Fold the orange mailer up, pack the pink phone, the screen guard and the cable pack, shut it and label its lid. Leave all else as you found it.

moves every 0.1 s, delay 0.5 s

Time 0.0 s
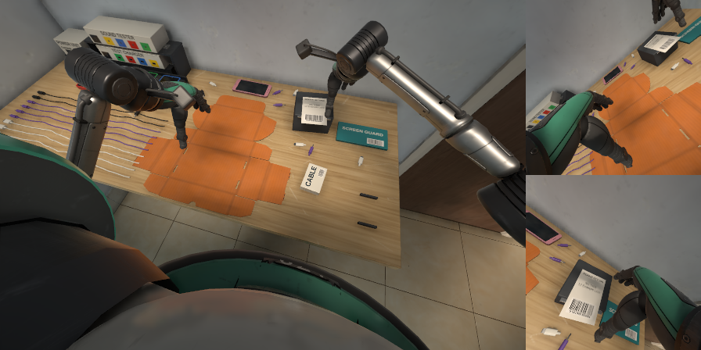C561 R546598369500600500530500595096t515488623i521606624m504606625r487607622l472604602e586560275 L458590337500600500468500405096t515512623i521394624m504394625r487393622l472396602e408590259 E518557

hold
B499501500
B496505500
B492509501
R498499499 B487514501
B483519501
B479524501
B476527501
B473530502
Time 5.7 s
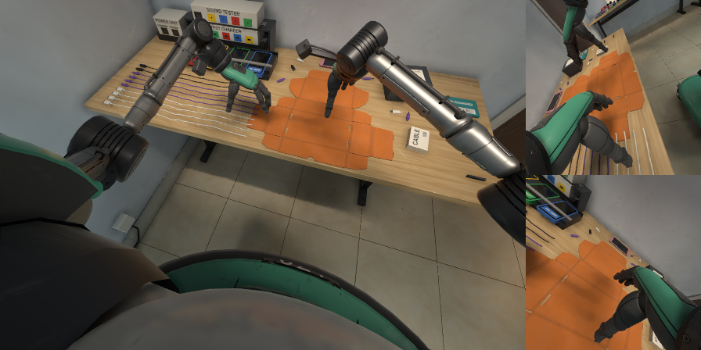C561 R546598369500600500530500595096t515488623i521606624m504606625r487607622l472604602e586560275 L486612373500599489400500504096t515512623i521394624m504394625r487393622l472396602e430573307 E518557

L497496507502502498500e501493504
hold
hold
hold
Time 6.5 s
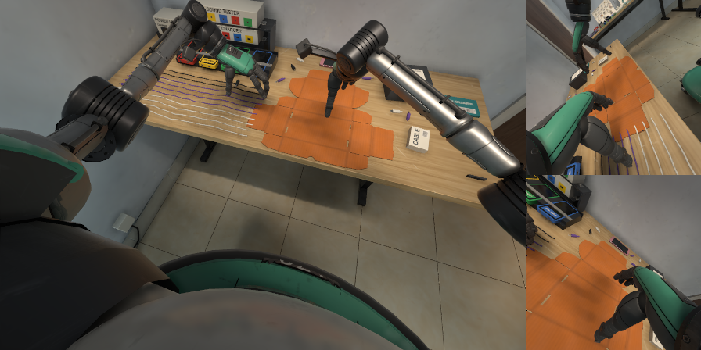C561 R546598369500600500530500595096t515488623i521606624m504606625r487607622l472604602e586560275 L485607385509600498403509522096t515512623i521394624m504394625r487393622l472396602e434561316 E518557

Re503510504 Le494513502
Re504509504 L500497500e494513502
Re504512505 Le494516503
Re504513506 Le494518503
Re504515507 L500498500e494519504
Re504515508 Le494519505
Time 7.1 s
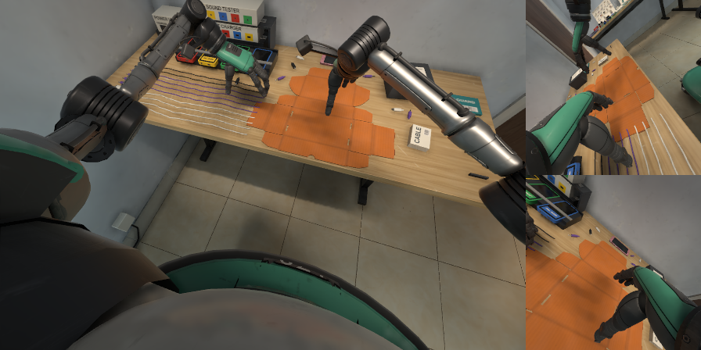C561 R545597369500600500530500595096t515488623i521606624m504606625r487607622l472604602e586560275 L485606385508600498403509522096t515512623i521394624m504394625r487393622l472396602e433562316 E518557

R500498500e504516509 Le494520506
Re504517510 Le495521506
Re503517510 Le495521507
Re503517510 Le496520507
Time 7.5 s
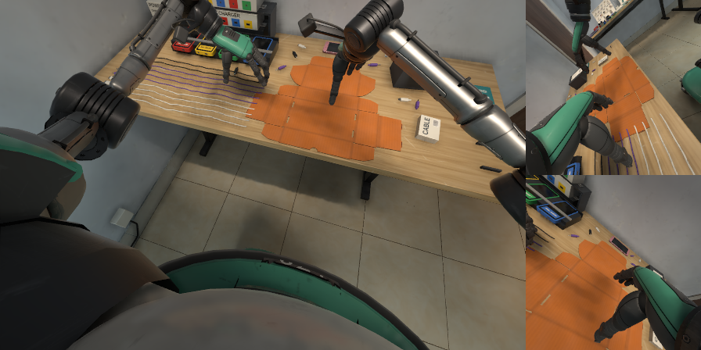C562 R545590367500600500530500595096t515488623i521606624m504606625r487607622l472604602e587559275 L484599382508600498403509522096t515512623i521394624m504394625r487393622l472396602e430561315 E518557

Re502516511 Le496520507
R500499500e502516511 Le497520508
Re502516511 Le498519508
R500500500e501514510 L500499500e498517507
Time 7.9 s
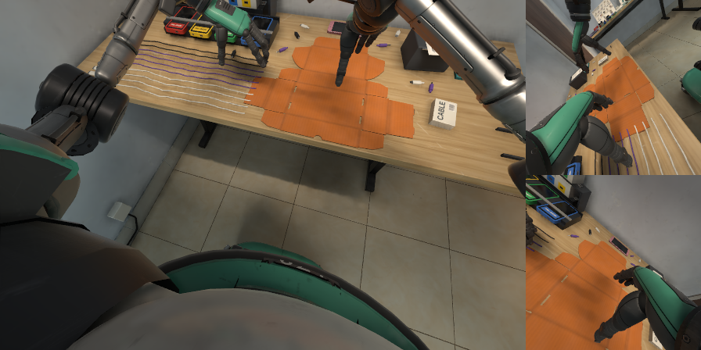C564 R543578363500600500530500595096t515488623i521606624m504606625r487607622l472604602e588554274 L483588378508600498403508521096t515512623i521394624m504394625r487393622l472396602e426558313 E518557

Re501512509 Le499515506
Re501510508 L501500499e499513506
R500500500e500509507 Le500510505
R500501500e500507505 L500501500
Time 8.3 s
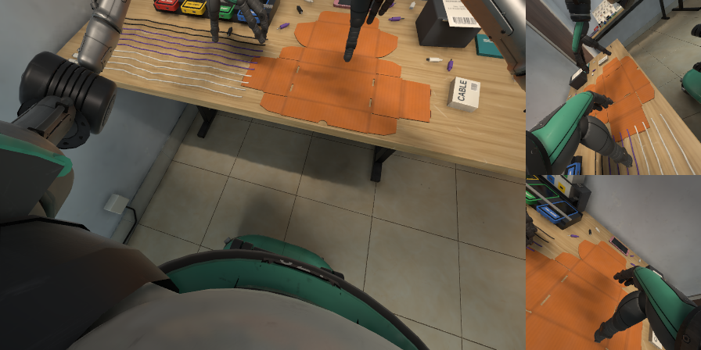C567 R542567358500600500530500596096t515488623i521606624m504606625r487607622l472604602e588550274 L481577374508600498403508521096t515512623i521394624m504394625r487393622l472396602e423556312 E518557

R500501500e500504503
hold
hold
hold
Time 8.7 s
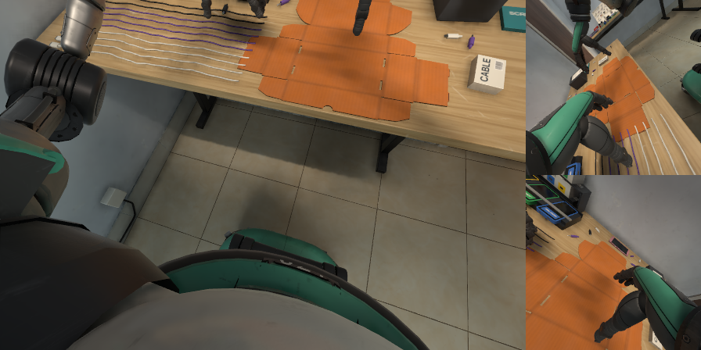C569 R540559355500600500529500596096t515488623i521606624m504606625r487607622l472604602e587547275 L480568370508600498403508521096t515512623i521394624m504394625r487393622l472396602e421554311 E518557

hold
hold
E499499
E490485
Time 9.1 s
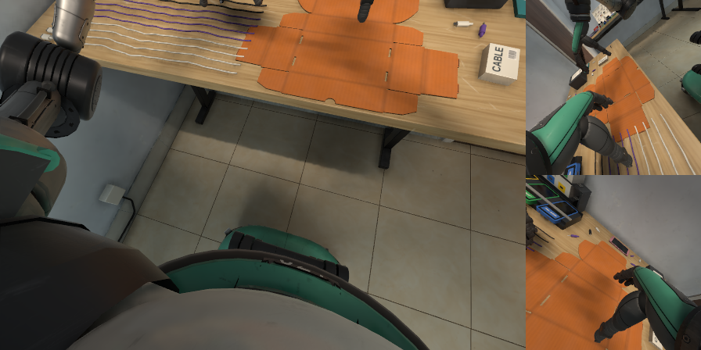C570 R540556353500600500529500596096t515488623i521606624m504606625r487607622l472604602e587546275 L479565369508600498403508521096t515512623i521394624m504394625r487393622l472396602e420553310 E518557

E471458
E450428
E437409
E439411
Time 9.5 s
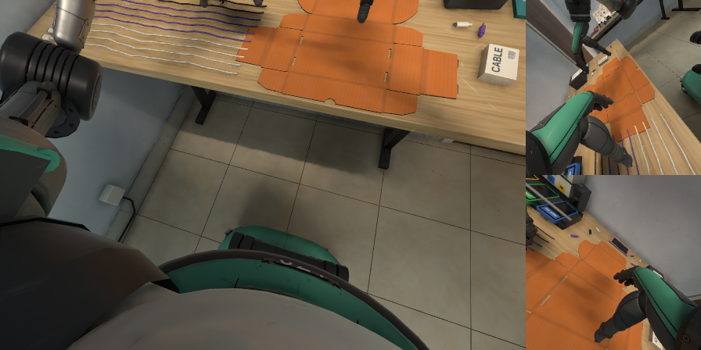C570 R540556354500600500529500596096t515488623i521606624m504606625r487607622l472604602e587546275 L479565369508600498403508521096t515512623i521394624m504394625r487393622l472396602e421553311 E518557

E457436
hold
hold
hold
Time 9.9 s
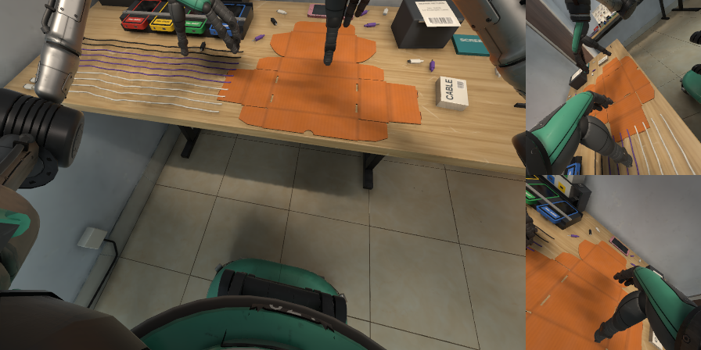C560 R525558354500600500517500599096t515488623i521606624m504606625r487607622l472604602e581548282 L463567362508600499401508509096t515512623i521394624m504394625r487393622l472396602e412555297 E511547

hold
hold
hold
hold
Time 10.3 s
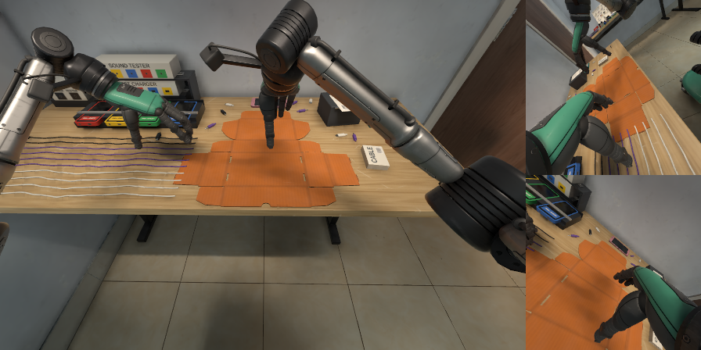C545 R503562353501600500500500600096t515488623i521606624m504606625r487607622l472604602e571552291 L440572349508600500401508491096t515512623i521394624m504394625r487393622l472396602e402559276 E500532

Li499500500m500504500
Li498500500m500524497r500516501l500505502
Li496500500m501551480r500543492l502529507
Li495500500m502555456r502563465l506558492
Lm502535456r503549448l507559464
Lm501513472r502524457l505535455
Lr501504479l501509465
Lm500502495
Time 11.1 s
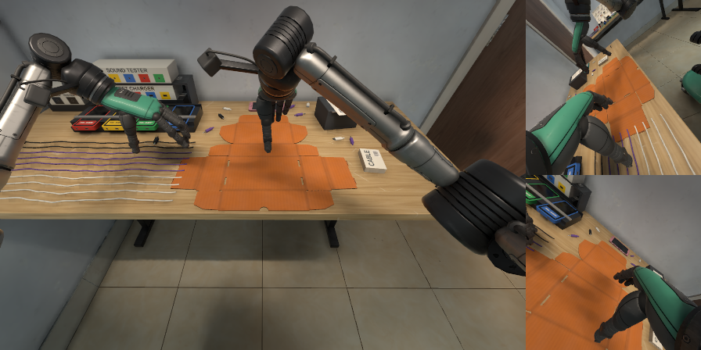C545 R502563353501600500499500600096t515488623i521606624m504606625r487607622l472604602e570552292 L440572349508600500401508491096t515512623i520394624m504401625r487396622l472397603e401559275 E500531

Lr500500498
Ri499500500m500496500 Lm500500497r500499496l501499498
Ri497500500m500476497r500484501l500495502
Ri496500500m501449480r500456492l502471507 Lr500500498
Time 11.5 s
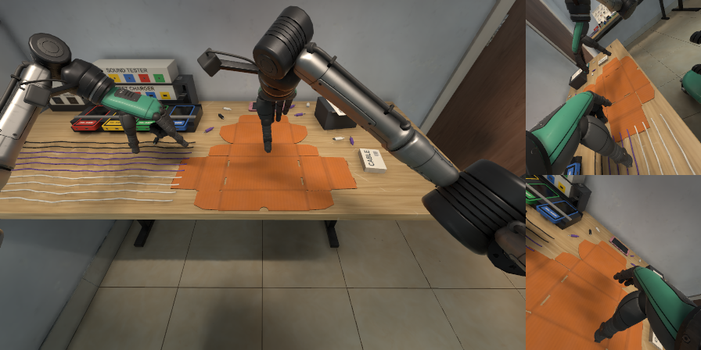C545 R502563353501600500499500600096t515488623i521606624m504606625r487607622l472604602e570552292 L440572349508600500401508490072t515512623i515396624m506455579r490460575l479462575e401559275 E500531

Ri495500500m502444456r502437465l506442491 Lr500500499
Rm502464456r503451448l507441464
Rm501487472r502477457l505466455
Rl501492467
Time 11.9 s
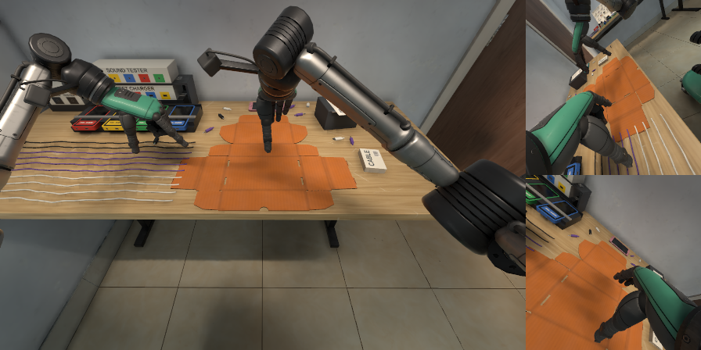C545 R502563353501600500499500600096t515488623i521606624m504606625r487607622l472604602e570552292 L440572349508600500401508490071t515512623i515396624m506457575r490461569l478462561e401559275 E500531

Rm500499495l500501486
Rr500500498
Rr500501496l501500497
Ri500498501 Li500501500
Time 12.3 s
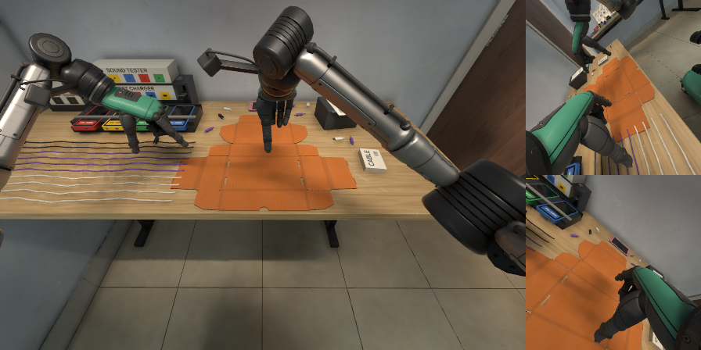C545 R502563353500600500499500600073t515488623i516605624m506546587r489543591l477547595e570552292 L440572349508600500401508491071t515512623i515396624m506456574r490460566l479461560e401559275 E500531

R510501499500493500500t500506502i500488502l500500499 L502511500501501500500t500494501i500506501
R526504498501482501500t500511501i500483499 L504528500t500489502i500511501
R538506497501474502500t500511501i500486497 L504542500t500488501i500509500
R542506497501471502500t500511500i500490490 L503546500t500489500
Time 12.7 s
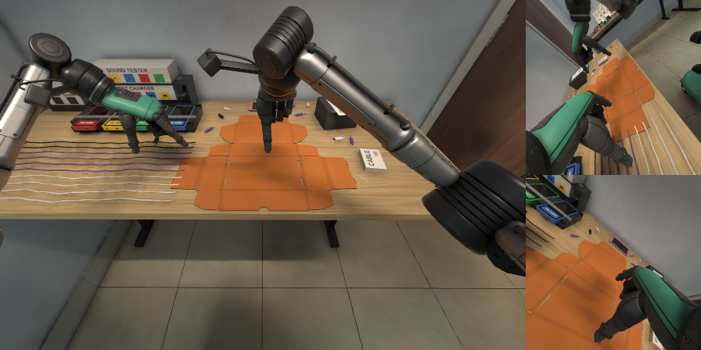C545 R502563353501600500499500600072t515488623i515605624m506544575r490539570l479539561e570552292 L440572349508600500401508491071t515512623i515396624m506456574r490460566l479461560e401559275 E500531

R541506497501470501500t500509496i501490484 L501535500t500490494i500507491
R540506497501470501500t500511490i501489487 L500517500t500489487i500509485
R540506497501471502500t500512483i501490492 Lt500489483i500510483
R541506498501471502500t500510486i501490498 L500500499t501491487i501509489
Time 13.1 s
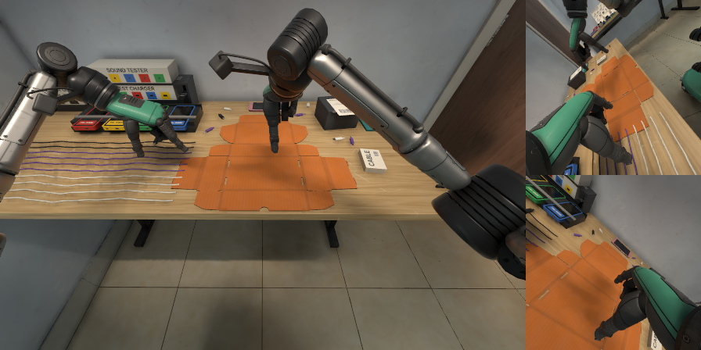C545 R505563352501600500492500600066t515490624i515598626m506543575r490540566l479539560e577554289 L440575349509600501401509491064t515509624i515403626m506456574r490460566l479461560e402562274 E500531

R541506498501471502500t501511491i501489499 Lt501489493i501510495
R540506498501470501500t501510497i501495500 Lt501489498i501510499
R540507497501470501500t501510499i500496500 Lt501489499i501505500
R540508497501470501500t500502499i500498499 Li501505500
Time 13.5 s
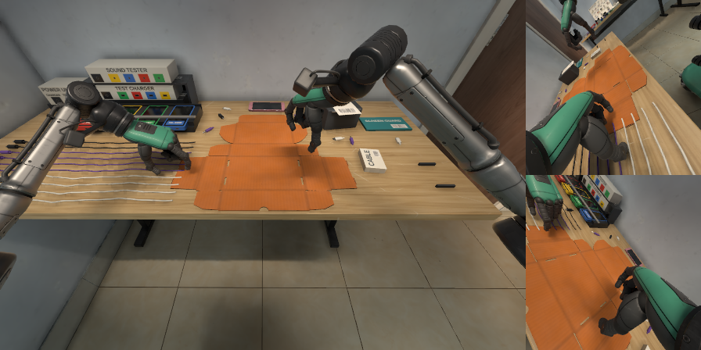C545 R523566351498600502448497585039t516507621i516578610m506543575r490540566l478539560e594558280 L441591349509600501401509491040t515492620i516417619m506456574r490460566l479461560e402567271 E500531

R540514498501471501500t500504498i501492497m500500497r500500498l500500498 Lt500501499i500502499
R538524498501472501500t500498500i500499500m500501500r501500500l501500500 Lt500500498i501508497m500500498r500500498l500500498
R528538498501479501500t501503500m500500501 Lt500503500i500502500m501500500r500499500l500501500
R514551499500489500500t501501500i500501501m500500502r500500501l500500501 Lt500498501i500501501r500500501
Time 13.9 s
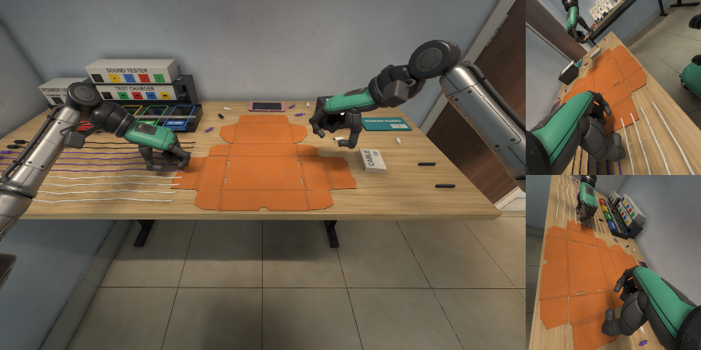C545 R540568351494600502418494557019t516521607i517567608m506543574r490540566l478539560e602558273 L441591349509600501401509492021t517479607i517429608m506456574r490460566l479461560e402567271 E500531

R503544499t501508498i501493497m500500498r499500498l500500499 Lt500498500i500501500m500500501r500500501l500500501
R500522499t500502500i500501500m500501500r499500500l500500501 Lt501490497i502509496m500500498r500500498l500499498
Rm500500501l500500501 Lt500499500i500501500m499500500r500500499l500499500
Ri499504502m500500502r500500501l500500501 Lt501495499i501504499m500500499r500500498l500500499
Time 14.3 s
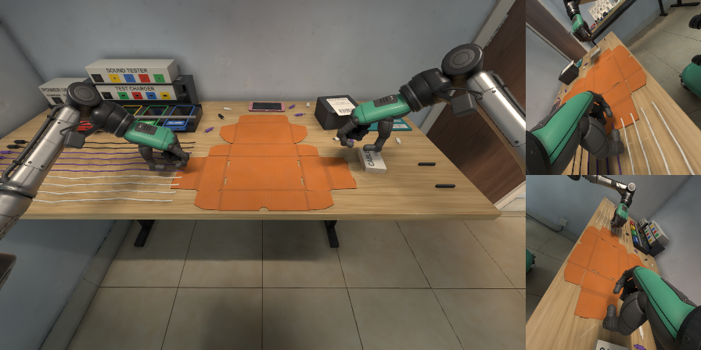C545 R556575350491600501402491518012t517526606i518562606m506543573r490540565l478539559e603558272 L441591349509600501401509492014t517474606i517434607m506456574r490460566l479461559e402567271 E500531

Lt500503502i499494503m500500502r500500501l500500501
R499507501 L501507500m500500501
R498517501 L502519500
R498522501 L502523500
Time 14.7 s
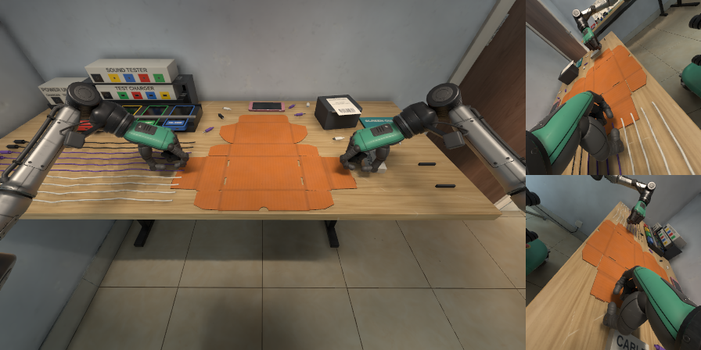C545 R560591349491600500401491509007t518531605i518561606m506544573r490540565l479539559e602562270 L441591349509600501401509492009t517471605i518438606m506456574r490460566l479461559e402567271 E500531

R499517500 L501518500
R500510500 L500510500
hold
hold
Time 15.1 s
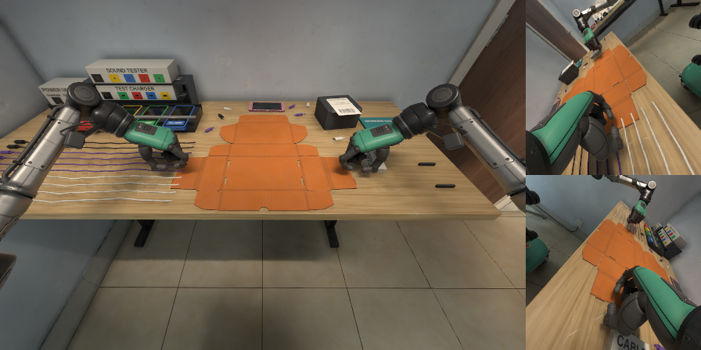C545 R560591350491600501401491509010t517529606i517565608m506543575r490540566l478539560e602563271 L441592349509600501401509492008t518470606i518436607m506457574r490460565l478461559e402567271 E500531

R492504500i500501502 L508503500
R485501500 L515501500i499500501
R486498500t500500501 L514498500
R491495500t501500501i499503502 L509495500
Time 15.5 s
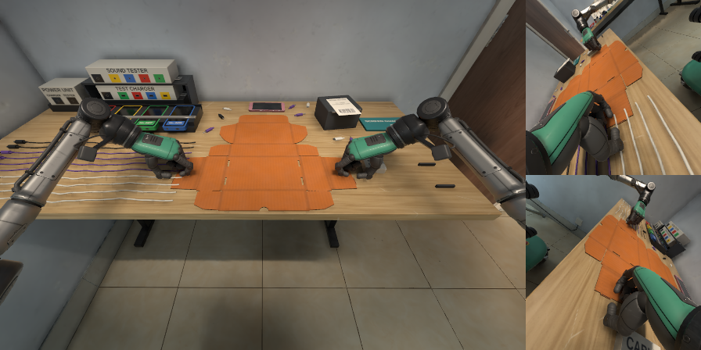C545 R559597350491600501401491509010t517529606i518564607m506543575r490540566l478539560e601565270 L442599349509600502401509492010t518471606i518435607m506457574r490460566l478461559e403570270 E500531

R492493500t501502499e502497501 L508493500
R493490500t501504498i500500499e502496501 L508490500t500496497
R493486499t500506496i500499499e501496502 L507486500t500494496
R492483499t500508494e499495502 L508483499t500493495
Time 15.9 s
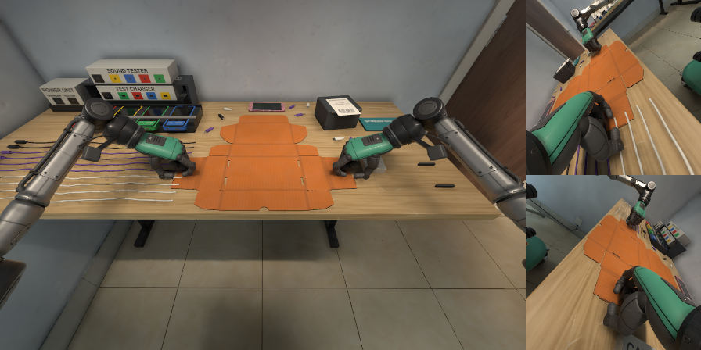C545 R557597350491600501401491509010t517528606i518563607m506543575r490540566l478539560e600565271 L444599349508600501401509491011t517472607i518436607m506457574r490460566l478461559e404570271 E500531

R490483499t501510494 L509483499t500492495
R488484500t501510494 L511484500t501491495
R486487500500500501500t501511495 L514487500t502491495
R484489500t501511495 L516489500t502491495
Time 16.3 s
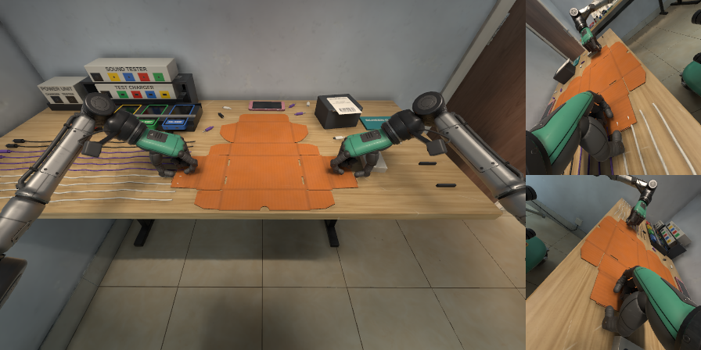C545 R556594350492600500401492509017t518523610i517566608m506543575r490540566l478539560e600563271 L445596349508600501401508491015t517476610i517435608m506457574r490460566l478461559e404569271 E500531

R482492500t501510496 L516492500t502492497
R484496501t501509498 L515495500
R489499501t501505500 Lt502496501
R495501500t500502503 L505501500
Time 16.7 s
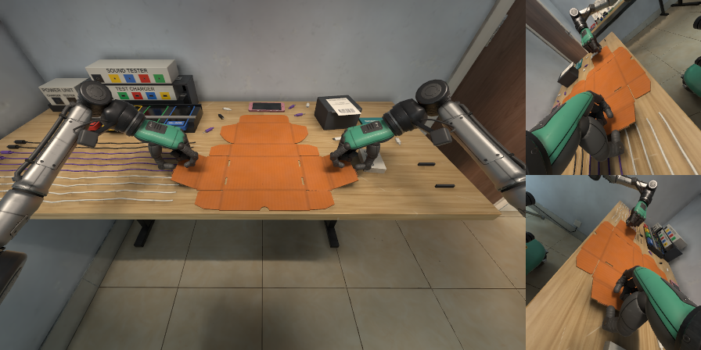C545 R554588350492600501401492509015t517524607i517565608m506543575r490540566l478539560e600562273 L447589349508600501401508492014t516475607i517435608m506457574r490460566l478461559e404568273 E500531

Rt500499504 Lt501500503
Rt499497505 Lt501502504
Rt499495505 Lt501503505
Rt499495505 L501503500t502503505
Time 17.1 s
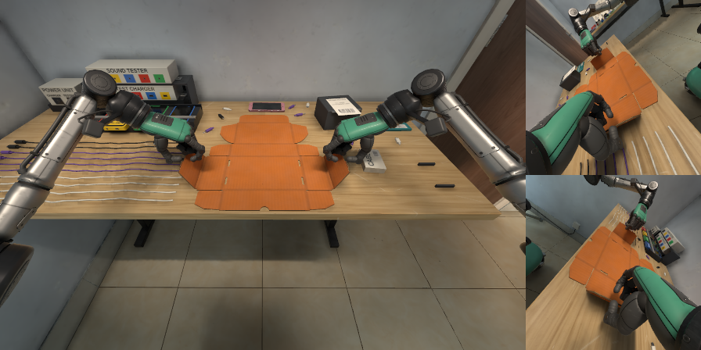C545 R548584350491600501401491509006t518534601i517565608m506543575r490540566l478539560e598561274 L453585349508600501401509492007t517468602i517435608m506457574r490460566l478461559e406567275 E500531

Rt500494505 Lt502504505
Rt500494505 Lt502504505
Rt500495505 Lt502504505
Rt500496505 Lt502504504
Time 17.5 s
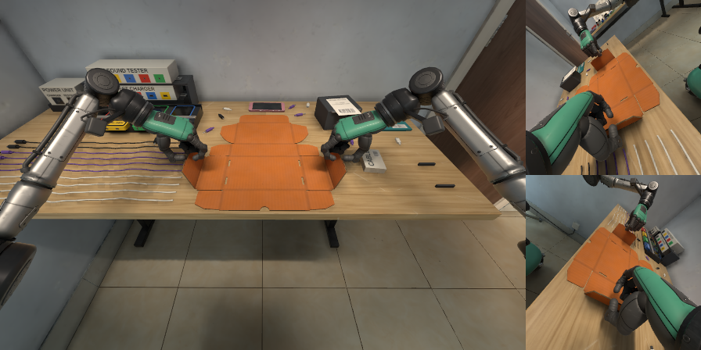C545 R547583350491600501401491509004t518535602i517565608m506543575r490540566l478539560e598561275 L454584349509600502401509492005t517466602i517435608m506457574r490460566l478461559e406567275 E500531

Rt500496504 Lt502504504
Rt500497504 Lt502503503
hold
hold
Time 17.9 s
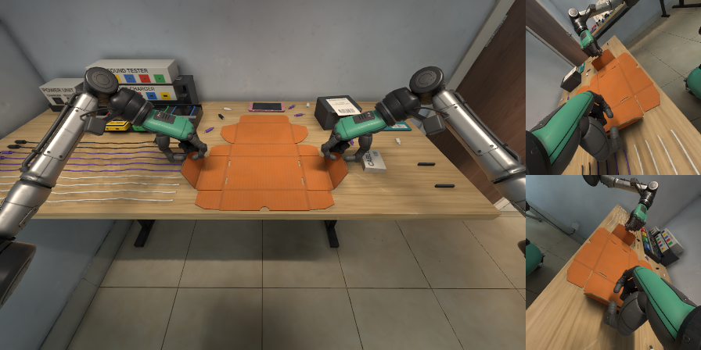C545 R547583350491600501401491509009t518531605i517565608m506543575r490540566l478539560e598561275 L454584350509600502401509492008t517469605i517435608m506457574r490460566l478461559e406567275 E500531

hold
Rt500500502
Rt500501501 Lt503499501
Rt501503501
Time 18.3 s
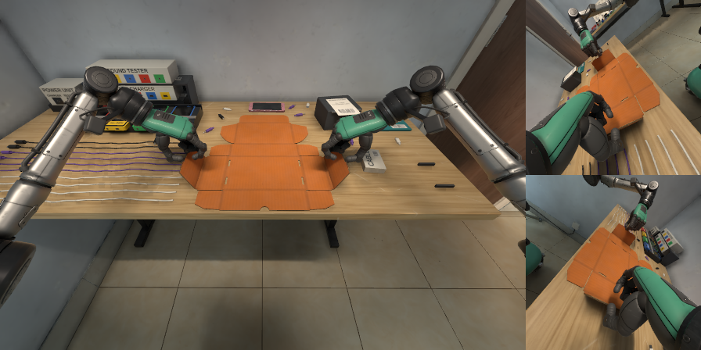C545 R548582350491600501401491509012t517528607i517565608m506543575r490540566l478539560e598561275 L454584350508600502401509492011t517472607i517435608m506457574r490460566l478461559e406567276 E500531

R499506500500500501500t500499501i499503500 L500505500499500498500t503501501i500497500
R510501500500500505500t500493502i499509500 L490500499500500495500t502507501i499491500
R520500500500500508500t498488503i499513500 L479499499501500492500t501513501i498487499
R523513499501500509500t498488502 L477512499501500491500t498511500i499490499
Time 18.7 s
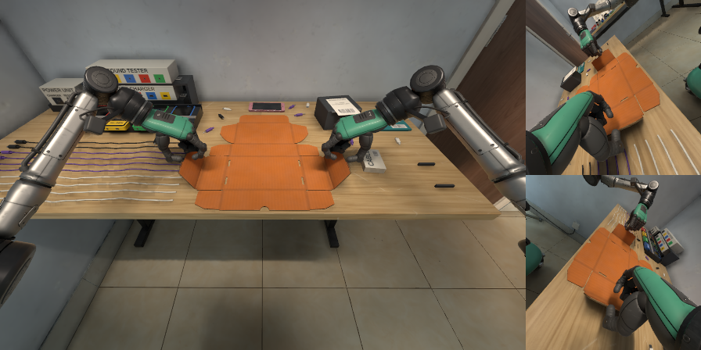C545 R548582350491600501401491509014t517526608i517565608m506543575r490540566l478539560e598561275 L453584350508600502401508492013t517474608i517435608m506457574r490460566l478461559e406567276 E500531

R517527498501500507500t498495498 L482528499501500493500t497505499
R509525498t500500497 L491526499500500496500t498500499
R504510500t501502497
R501501500
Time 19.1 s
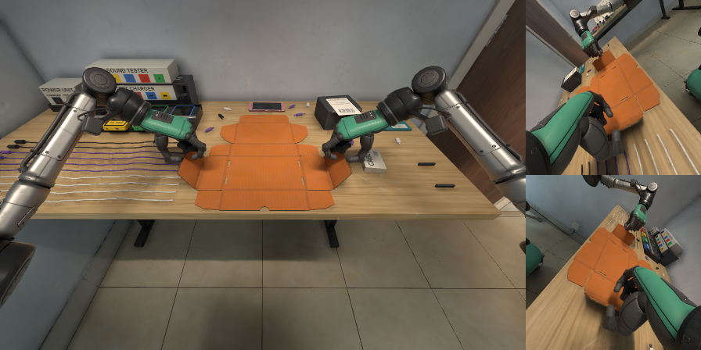C545 R549582350489599501401489509017t517524608i517569608m506543575r490540566l478539560e599561274 L452584349511599501401511492017t519476608i517432608m506457574r490460566l478461559e406567275 E500531

L500500500
hold
hold
R499508500 L502508500
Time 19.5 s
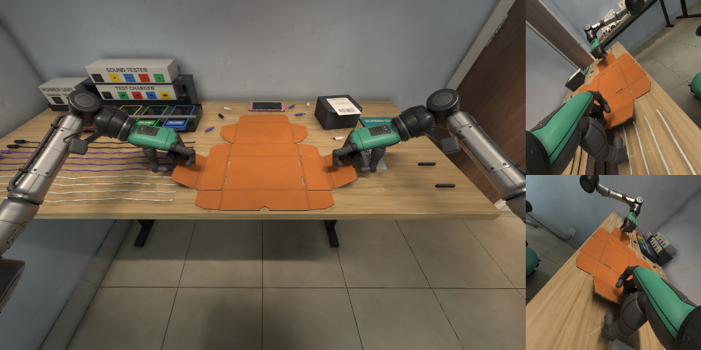C545 R556590350479598502403479509032t515514608i516579608m506543575r490540566l478539560e601565270 L445592349521598502403521492031t516486608i516422607m506457574r490460566l478461559e403570270 E500531

R495515500 L507515499
R483514500 L519514499
R472504500 L528504500
R476490500 L524490500
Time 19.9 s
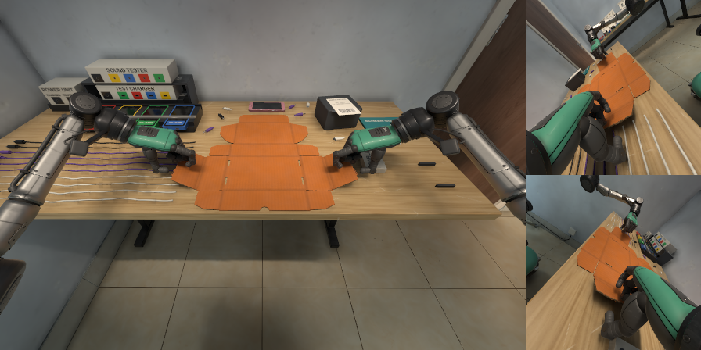C545 R556590350480598502403479509031t516515607i516579608m506543575r490540566l478539560e601565270 L445592349521598502403521492031t516485607i516422607m506457574r490460566l478461559e404570270 E500531

R486480498 L513480499
R495483491 L505483492e493497497
R498493484500500501500e512500488 L501493484
R500499480 L500500479t500499499
